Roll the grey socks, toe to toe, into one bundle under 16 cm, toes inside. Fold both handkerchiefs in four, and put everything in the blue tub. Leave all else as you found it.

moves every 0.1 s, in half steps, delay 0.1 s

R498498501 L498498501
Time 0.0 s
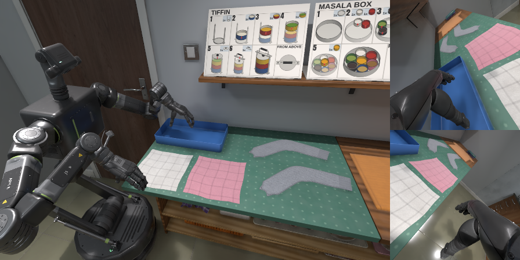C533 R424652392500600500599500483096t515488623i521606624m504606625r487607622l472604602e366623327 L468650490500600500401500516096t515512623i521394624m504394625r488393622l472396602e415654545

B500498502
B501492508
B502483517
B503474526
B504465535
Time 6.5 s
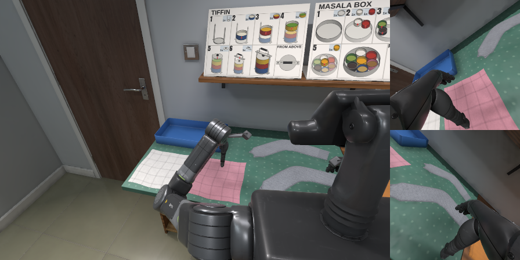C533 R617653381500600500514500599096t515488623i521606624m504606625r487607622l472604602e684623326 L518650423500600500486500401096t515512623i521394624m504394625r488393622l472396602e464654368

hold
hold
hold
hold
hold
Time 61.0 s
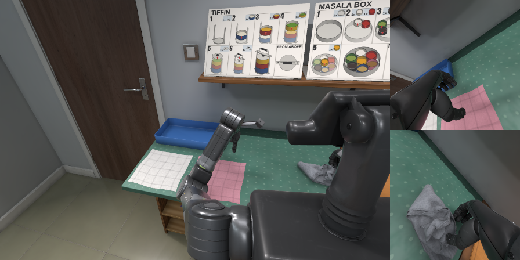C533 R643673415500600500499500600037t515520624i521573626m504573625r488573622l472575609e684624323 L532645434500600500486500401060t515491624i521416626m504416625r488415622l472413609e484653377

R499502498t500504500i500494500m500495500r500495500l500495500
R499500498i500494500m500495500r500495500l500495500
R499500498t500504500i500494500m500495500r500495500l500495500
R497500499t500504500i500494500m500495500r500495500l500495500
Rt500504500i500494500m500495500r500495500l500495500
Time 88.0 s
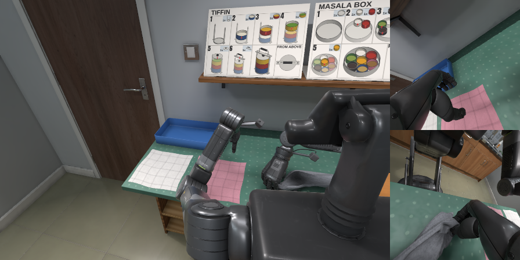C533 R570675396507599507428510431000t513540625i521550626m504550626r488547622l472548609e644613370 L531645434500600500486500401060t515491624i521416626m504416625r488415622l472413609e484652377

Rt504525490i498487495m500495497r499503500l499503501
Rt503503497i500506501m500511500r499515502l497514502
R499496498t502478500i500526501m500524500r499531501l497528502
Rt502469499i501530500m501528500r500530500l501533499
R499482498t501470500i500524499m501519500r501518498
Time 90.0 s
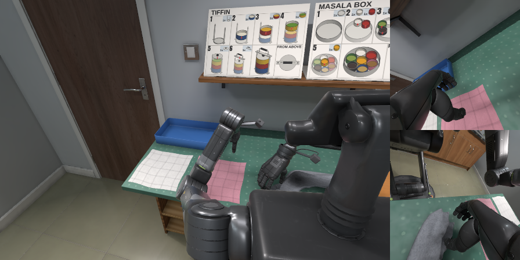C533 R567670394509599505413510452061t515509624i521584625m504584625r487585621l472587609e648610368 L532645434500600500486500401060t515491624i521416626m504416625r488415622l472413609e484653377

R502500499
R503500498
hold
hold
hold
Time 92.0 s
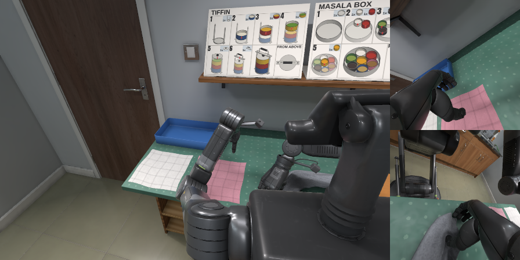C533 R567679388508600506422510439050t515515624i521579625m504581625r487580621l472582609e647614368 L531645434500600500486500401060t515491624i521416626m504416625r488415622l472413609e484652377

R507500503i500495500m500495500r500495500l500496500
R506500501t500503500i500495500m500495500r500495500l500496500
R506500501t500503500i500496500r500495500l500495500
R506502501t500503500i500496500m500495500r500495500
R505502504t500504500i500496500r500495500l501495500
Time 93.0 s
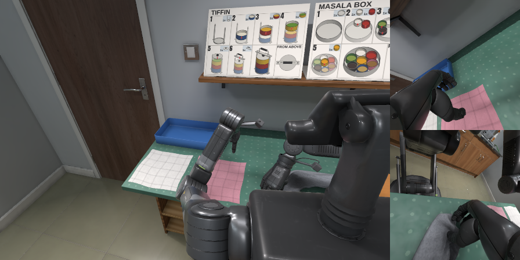C533 R569679390508600506422510439029t515525624i521566625m504572625r488564622l472567609e648615368 L531645434500600500486500401060t515491624i521416626m504416625r488415622l472413609e484652377

R507502503t500504500i500495500m500495500r500495500l500495500
R508502504t500504500i500495500r500496500l500495500
R507504503t500505500i500495500m500495500r500497500
Rt500505500i500495500m500495500
R504502499t500505500m501500500
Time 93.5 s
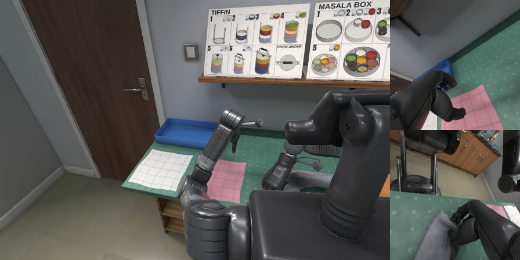C533 R570679390508600506422510439019t515530625i521560626m504568625r488557622l472560609e648615368 L531645434500600500486500401060t515491624i521416626m504416625r488415622l472413609e484652377

Rt500506499
Rt500509497i500494498m500497499r500499500l500499500
Rt502525490i499484494m500492498
Rt505538480i498477489m500487496l500499500
Rt506538478i498476488m500489496
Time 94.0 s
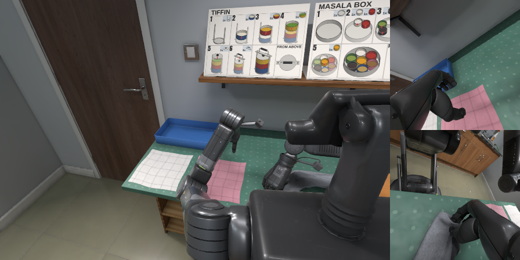C533 R571679391508600506422510439006t515539623i522556625m504563624r488556622l472558609e649615367 L532645434500600500486500401060t515491624i521416626m504416625r488415622l472413609e484652377

Rt506535479i497475488r500499500l500499500
Rt506533481m501494498r500498500l500498500
R504486502497502507500t506528485i498477490m501495499l500498500
R513460508490502514500t505526487i497477491r500498500l500497500
R528442517484504523500t505523488i498478491r500498500e528498484
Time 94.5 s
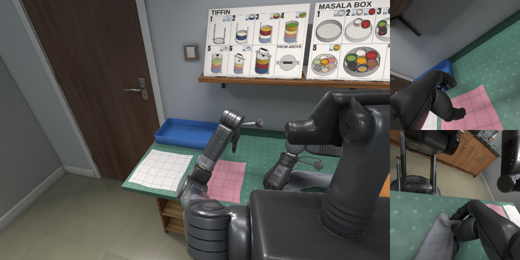C533 R571678391506600505421507439000t514544621i521558626m504560624r488554622l472556609e649615367 L531645434500600500486500401060t515491624i521416626m504416625r488415622l472413609e484652377

R543440529479506530500t505522489i498478491r500498500
R556454537477508534500t505521490r500498500l500499500
R564468542475510535500t506520491i499479492
R566484542476510533500i502479492
R569498543477510534500t507520492
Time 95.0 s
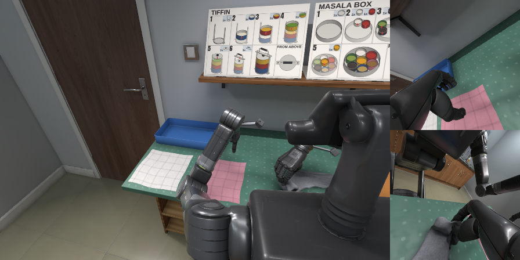C533 R582667399480597487420476446000t511544622i518557627m504559624r487552622l472554609e656618362 L532645434500600500486500401060t515491624i521416626m504416625r488415622l472413609e484653377

R568512541479508533500r500499500l500499500
R565522541480508532500i493486494m500494498e476536507
R558528536483508525500e467530515
R546532530486506519500r500499500l501499500
R528526517493504512500
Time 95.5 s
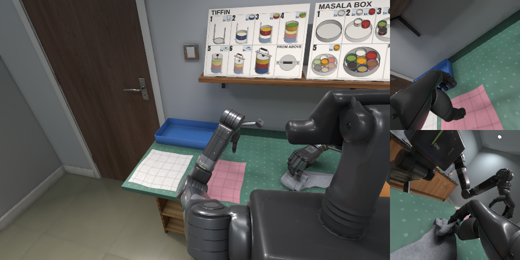C533 R597670408454585474426447458000t510546622i525551626m504561625r487551622l472553609e654627362 L532645434500600500486500401060t515491624i521416626m504416625r488415622l472413609e484652377

R512512507i495486494
R503500501500500500500
hold
hold
Rt507517492
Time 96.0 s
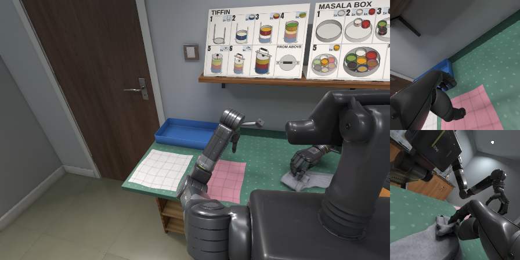C533 R600673410451582473428443460000t510546622i525551626m504561625r487551622l473552609e650630363 L532645434500600500486500401060t515491624i521416626m504416625r488415622l472413609e484653377

Rt506505497i496495497m500500499r499507501l498508501
R499496498t505482503i498514501m500513501r500519501l497518502
R501492497502500499500t505466503i498531501m500520501r499530500l500529500
R507474500506500491500t506463503i500530500m500521501r501522499l500522500
R513458506511500481500t502477500i498521498m500512500l500514499
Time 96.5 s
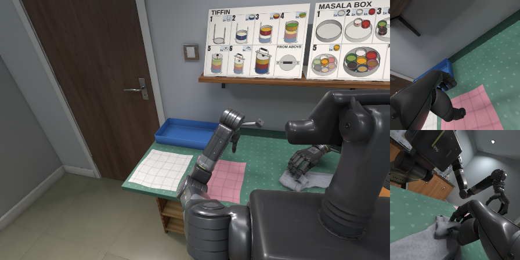C533 R600672410451583473427444460036t514523625i523572627m504576626r487575623l471576611e650629363 L532645434500600500486500401060t515491624i521416626m504416625r488415622l472413609e484653377

R511448505516500473500t500492499r501507499l501507498
R499456498520498468500i499502500
R484466491520496465500l502503499e523448495
R477476487520494465500e514450500
R470486484520492465500
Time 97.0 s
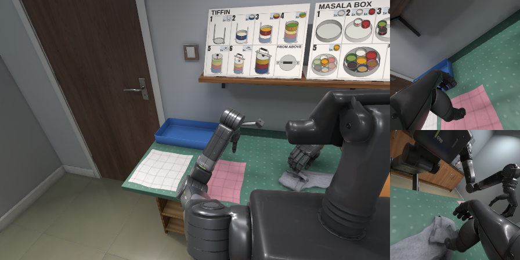C533 R601663411474595485417470452060t515509624i521584626m504584626r488585622l472587609e657619362 L532645434500600500486500401060t515491624i521416626m504416625r488415622l472413609e484653377

R466494482521492467500
R462500479521494467500
R461508478520496468500
R463518477517498472500
R463526477516498477500
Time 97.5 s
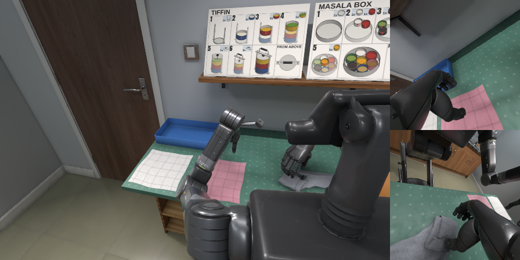C533 R594664407503600501416503445060t515509624i521584626m504584626r488585622l473587609e657610362 L532645434500600500486500401060t515491624i521416626m504416625r488415622l472413609e484653377

R470528479512498482500e488488508
R476524482510500486500
R488512489506500491500
R494506492
R499498498
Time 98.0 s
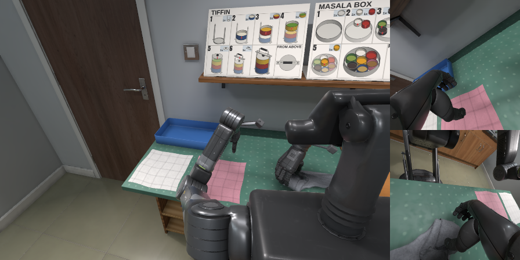C533 R588670404515598510418518446060t515509624i521584626m504584626r488585622l473587609e655607364 L532645434500600500486500401060t515491624i521416626m504416625r488415622l472413609e484652377

hold
hold
R502518499500496500500
R502536499500490500500
R504544499498488501500
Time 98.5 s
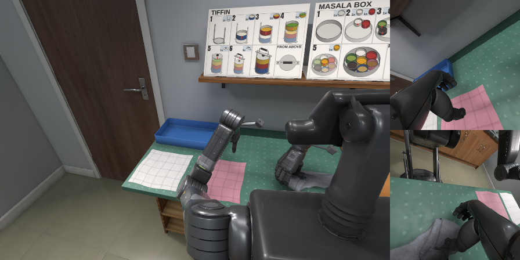C533 R588672404515598510419518444060t515509624i521584626m504584626r488585622l473587609e655608364 L532645434500600500486500401060t515491624i521416626m504416625r488415622l472413609e484652377

R503536501500490500500
R502522499
hold
hold
hold
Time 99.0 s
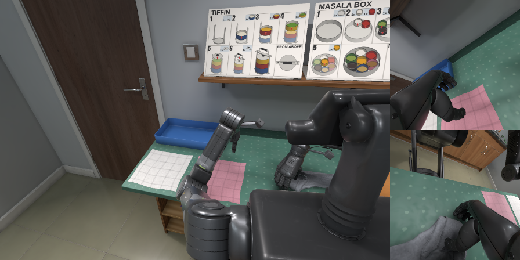C533 R589678404514598511422518440060t515509624i521584626m504584626r488585622l473587609e653612365 L532645434500600500486500401060t515491624i521416626m504416625r488415622l472413609e484652377

hold
hold
R503500501t500504501i499499500m500497500r500498500l500498500
R507500503t500506501i500496500m500495500r500495500l500495500
R508500504m500495500
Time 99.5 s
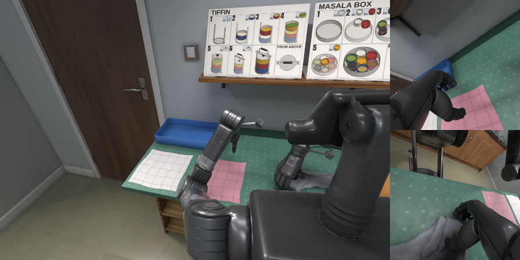C533 R589678404514598511422518440058t515511624i521585626m504583626r488584622l473586609e653612365 L531645434500600500486500401060t515491624i521416626m504416625r488415622l472413609e484652377

R508502504t500504500m500495500r500495500l500496500
R508502504t500503500i500495500m500494500r500495500l500495500
R509502503t500504500m500494500r500495500
R511502505t500504500m500494500r500495500l500495500
R511502505t500504500i500495500m500494500r500495500l500495500
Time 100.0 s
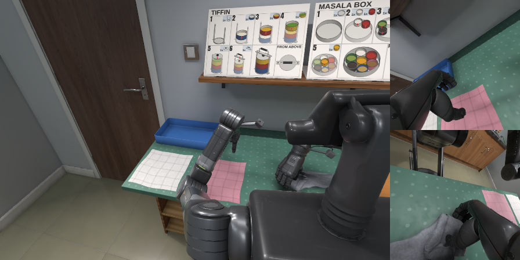C533 R590678405514598511422518440046t515517625i521581626m504575626r488576622l473578609e654613365 L531645434500600500486500401060t515491624i521416626m504416625r488415622l472413609e484652377

R509504506t500505500m500494500r500495500l500495500
R509504506t500505500i500494500m500494500r500495500l500495500
R509504506t500505500m500494500r500495500l500495500
R512504507t500505500m500494500r500495500l500495500
R512504507t500506499i500494499m500494499r500495500l500495500
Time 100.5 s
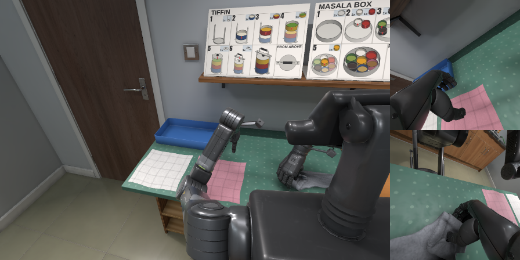C533 R592678406514599510422517440033t515524625i521579626m504565626r488568622l473570609e654613365 L531645434500600500486500401060t515491624i521416626m504416625r488415622l472413609e484652377

R512506507502500499500t500506499m500494499r500495500l500495500
R511506505t500505500i500494500m500494500r500494500l500495500
R511504505i499496500r500494500l500495500
R512506507t500503500i499495500r500494500l500495500
R512506507t500505500i500494500
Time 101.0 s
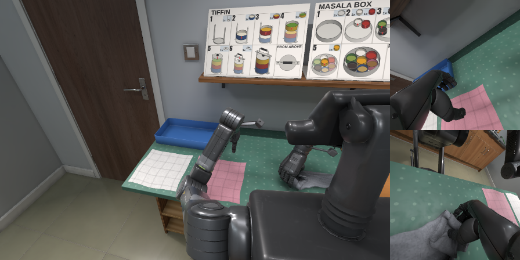C533 R594678408514599510422517440020t515531625i521574626m504558626r488560622l472562609e654613364 L531645434500600500486500401060t515491624i521416626m504416625r488415622l472413609e484652377

Rt500504500i500494500
Rt499504500i500494500
R506506501i500493500
Ri500494500
Ri500493500
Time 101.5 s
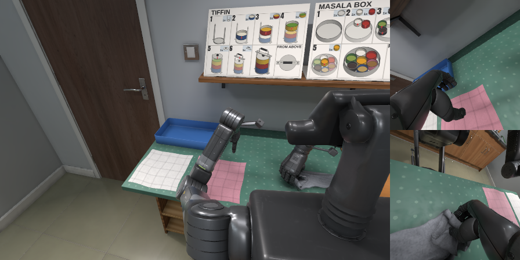C533 R595679409514598511422518440012t515536625i521566626m504558626r488558622l472559609e654613364 L531645434500600500486500401060t515491624i521416626m504416625r488415622l472413609e484652377

Ri500493500
Ri500492499
Rt501510497i500493498m501495498r500495499l500495500
Rt502523491i499487495m501491496
Rt503528488i499486494m501490495
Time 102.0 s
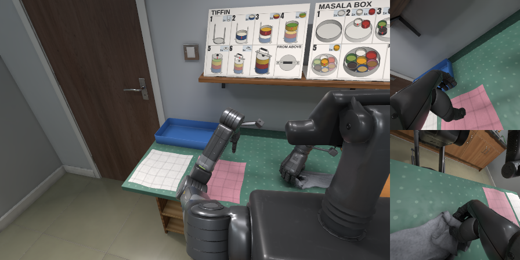C533 R595679409514598511422518440006t515537624i521559626m504558626r487556622l472557609e654613364 L531645434500600500486500401060t515491624i521416626m504416625r488415622l472413609e484652377

Rt502522491i499490496m500491496r500497500
Rt502516494i499493497m500493497
Rt501510497i499496498m500494498
hold
Rt501510497
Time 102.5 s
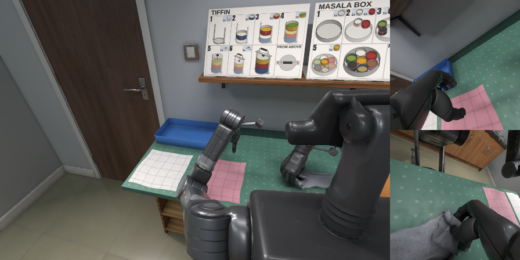C533 R595679409514598511422518440005t515539624i521559625m504558626r487553622l472554609e654613364 L532645434500600500486500401060t515491624i521416626m504416625r488415622l472413609e484652377

hold
Rt502516494i500492498m501493497
R502502499t503524490i500488496m501491496
R506490498496502505500e504494499
R516468499492508513500t503524489i499488495e514490493
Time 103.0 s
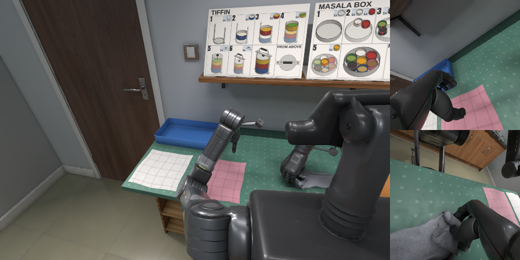C533 R595679409514598511422518440004t515539624i521559625m504558626r487553622l472554609e654613364 L531645434500600500486500401060t515491624i521416626m504416625r488415622l472413609e484652377

R527452501487516520500
R534448501486522526500m500490496
R539458498483526528500
R541468497484526527500
R542474498487528528500t503522490
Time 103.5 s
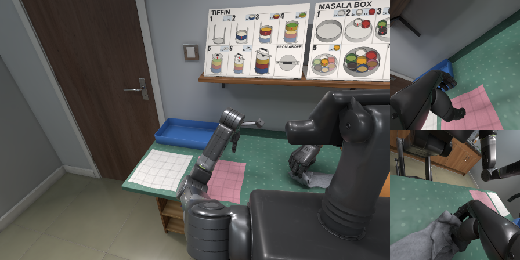C533 R602669409496600499412496452003t515541623i521560625m504558627r487553622l472554609e661613360 L532645434500600500486500401060t515491624i521416626m504416625r488415622l472413609e484653377

R544478497489528527500
R545484496490530528500
R545490496490530528500
R545496496492532527500m501489495e535518455
R547502495495534525500e536514452
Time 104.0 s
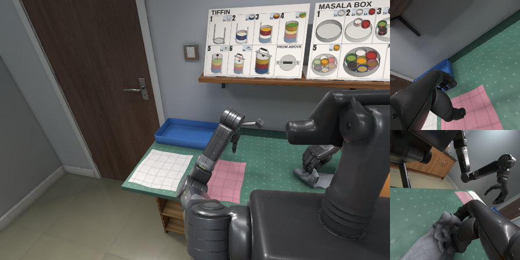C533 R612665408471596494407471476003t514541623i521560625m503558627r487553622l472554609e670617350 L532645434500600500486500401060t515491624i521416626m504416625r488415622l472413609e484653377

R547506495497534524500
R549510494497534524500
R546516493498532523500e527534446
R546524493500532522500e523542444
R539528493500530519500e516542451
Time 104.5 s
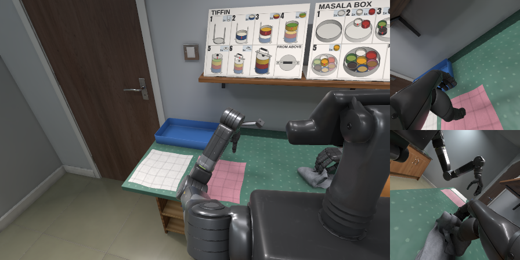C533 R623668408452588502412452503003t514541623i521559625m504558627r487553622l472554609e678622337 L532645434500600500486500401060t515491624i521416626m504416625r488415622l472413609e484653377

R533526495501526516500e509538456
R523520495502518511500e503530469
R509510496501508504500
R502502499
hold
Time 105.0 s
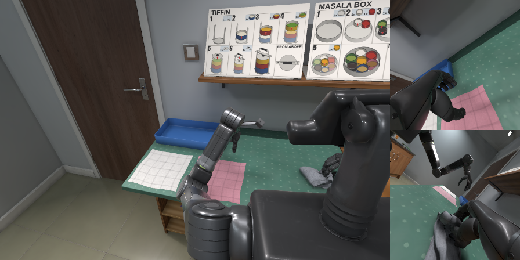C533 R629672407445583510419444516003t513541623i521559625m504559627r487553622l472554609e681630327 L532645434500600500486500401060t515491624i521416626m504416625r488415622l472413609e484652377

hold
hold
hold
R496498498
hold
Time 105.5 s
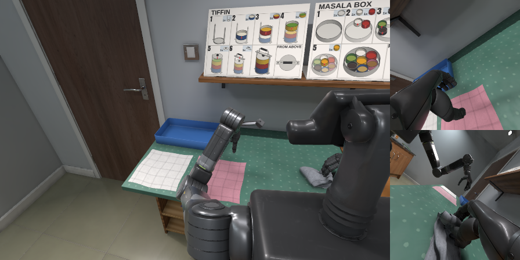C533 R629673407445583510419444516003t513541623i521559625m504559627r487553622l472554609e681630328 L532645434500600500486500401060t515491624i521416626m504416625r488415622l472413609e484652377

R496498498
hold
hold
hold
R497496499
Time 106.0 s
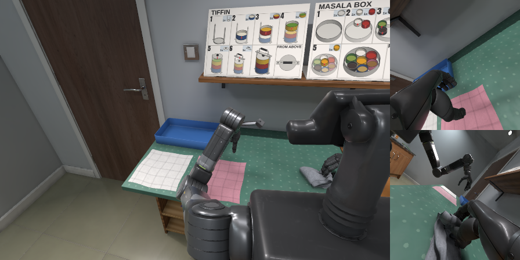C533 R629673407445583510419444516003t513541623i521559625m504559627r487553622l472554609e681630328 L532645434500600500486500401060t515491624i521416626m504416625r488415622l472413609e484652377

hold
hold
hold
Rt504518492i500489496m501491495r500501500l500502500
Rt503501498i500502499m500504498r500510501l498512502
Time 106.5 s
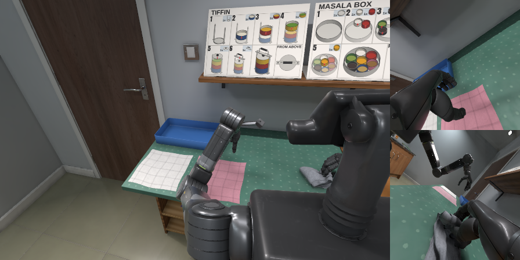C533 R629672407445583510419444516003t513541623i521559625m504559627r487553622l472554609e681630328 L532645434500600500486500401060t515491624i521416626m504416625r488415622l472413609e484652377

R499496498t502478502i500518501m500517499r500521501l498522502e498510497
R499492498t501469502i500524501m500521499r501524500l500524500e499510496
R507476496499500491500t500469501i500521500m500518499l501516499e506492494
R512458497497500481500t500484499i500510499m500511499r500511499l502512498
R509448499496496469500t500495500r500507499
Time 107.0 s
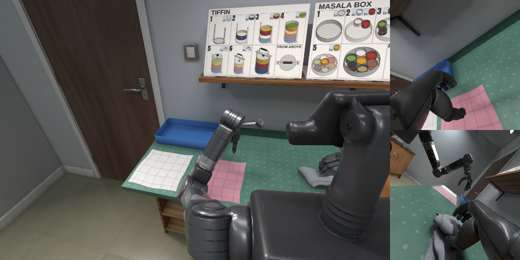C533 R630670407447585510417447516056t515511625i521583626m504581625r488579623l471581610e681631327 L532645434500600500486500401060t515491624i521416626m504416625r488415622l472413609e484653377

R495454503496492464500
R479464512496488462500t500501500
R467478515497486463500
R459486518497484463500
R454492518497482463500
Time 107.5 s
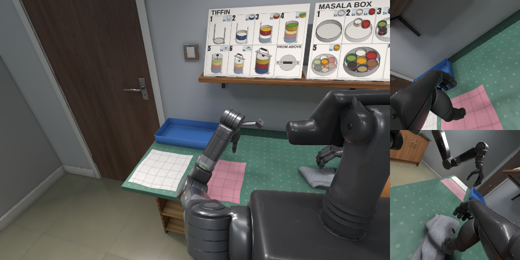C533 R628662409474596504404474510060t515509624i521585625m504584625r488585622l472587609e681622332 L532645434500600500486500401060t515491624i521416626m504416625r488415622l472413609e484653377

R452496518497482463500
R451502513498484465500
R453508509500490464500e468474550
R454514507500492464500
R461518502501496468500
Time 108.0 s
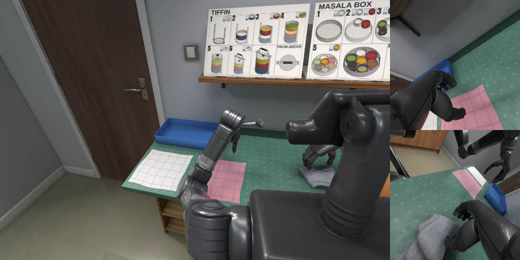C533 R619663413501600500400501498060t515509624i521585625m504584625r488585622l472587609e673617346 L532645434500600500486500401060t515491624i521416626m504416625r488415622l472413609e484652377

R464522500501498473500
R473520499502500477500
R477514498501500483500
R488506496501500490500
R495502496
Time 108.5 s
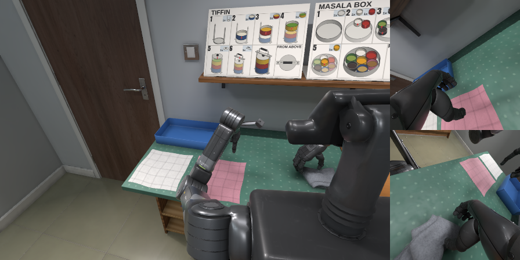C533 R611668413524597501403524497060t515509624i521585625m504584625r488585622l472587609e667615353 L532645434500600500486500401060t515491624i521416626m504416625r488415622l472413609e484652377

hold
hold
hold
R500518500500498500500
R502538499500496500500
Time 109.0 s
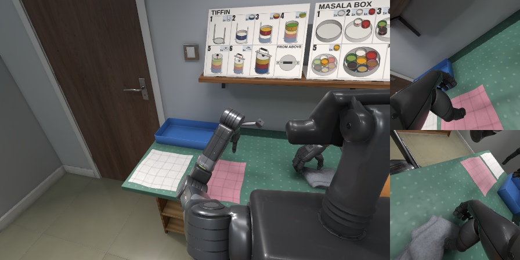C533 R611669413525597501403525496060t515509624i521585625m504584625r488585622l472587609e667615354 L532645434500600500486500401060t515491624i521416626m504416625r488415622l472413609e484652377

R503548498
R503538498500496500500
R502522499
R499506498
hold
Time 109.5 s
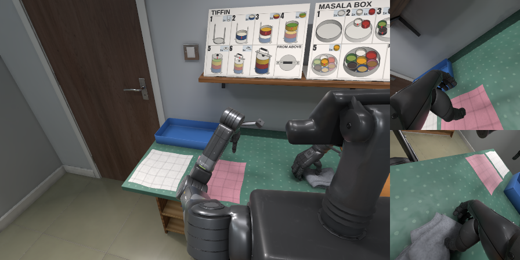C533 R612677413524597502403525494060t515510624i521585625m504584625r488585622l472587609e666619354 L532645434500600500486500401060t515491624i521416626m504416625r488415622l472413609e484652377

hold
Ri500499500
hold
R502500499t500506500i500494500m500495500r500495500l500495500
R504500499
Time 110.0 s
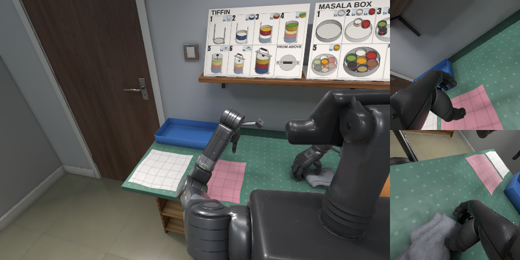C533 R612678413525597502403525494060t515510624i521584625m504584625r488585622l472587609e666619354 L532645434500600500486500401060t515491624i521416626m504416625r488415622l472413609e484652377

R509500499i500494500m500495500r500495500l500496500
R509500499t500504500i500495500m500495500r500495500l500496500
R509500499t500504500i500495500m500495500r500495500l500496500
R509500499i500496500m500495500r500495500l500496500
R509500499t500503500i500496500m500496500r500494500l500496500
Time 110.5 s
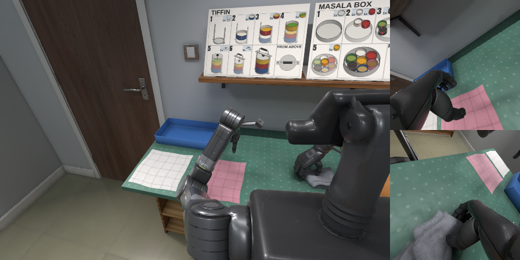C533 R614678413525597502403525493043t515518624i521575625m504575625r488576622l472578609e666619353 L532645434500600500486500401060t515491624i521416626m504416625r488415622l472413609e484652377

R509500499t500503500i500496500m500496500r500494500l500496500
R512500499t500503500i500496500m500496500r500494500l500496500
R512500499t500503500i500496500m500496500r500494500l500496500
R511502498t500503500i500496500m500496500r500494500l500495500
R509502499t500503500i500496500m500496500r500494500l500495500
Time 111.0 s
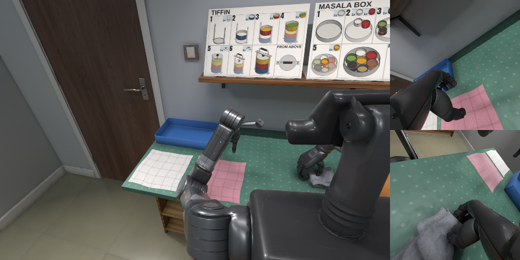C533 R616678414525597502403525494032t515523624i521569625m504569625r488567622l472572609e667619352 L532645434500600500486500401060t515491624i521416626m504416625r488415622l472413609e484652377

R509502499t500503500i500496500m500496500r500494500l500495500e503494501
R509502499i500496500m500496500r500494500l500495500
R512502499t500502501i500495500m500495500r500495499l500495500
R512502499t500502501i500495500m500495500l500494500
R513504498t500503501i500495500m500495500l500494500
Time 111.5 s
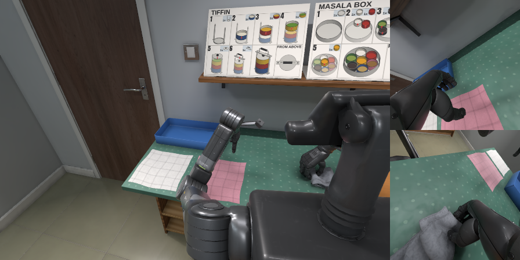C533 R618678414525597502403525494021t515528624i521564626m504563625r488558622l472564609e668618352 L531645434500600500486500401060t515491624i521416626m504416625r488415622l472413609e484653377

R513506498t500504500i500494500m500495500r500499500
Rt499505500i500493500m500495500
Rt499505500i500497499
R508506497t499505500
Rt500509497i499490497m500495498r500496500l500496500
